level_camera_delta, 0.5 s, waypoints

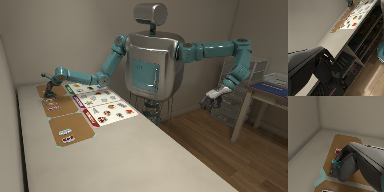R -634 525 1073, -44 85 -30, -42 10 90, 2, tips 18 34 106, 19 57 107, 6 45 65. L 358 403 767, 0 100 0, 95 0 33, 28, tips 16 -17 107, 16 -76 107, 6 -44 75. Base. Camera 535, 3 41 91, 100 -7 0

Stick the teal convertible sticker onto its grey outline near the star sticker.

R506483502500489500498t500502499i500498500m500499502 L500500500500500500501t500500499i500500500m500500500 B500500500
